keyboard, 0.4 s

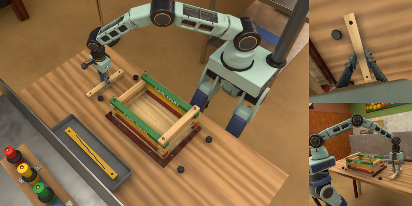R -268 1128 942, 0 100 0, -72 0 69, 27. Base. Camera 1154, -1 81 58, 100 1 0

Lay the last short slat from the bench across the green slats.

> d21 r75 s17 x27
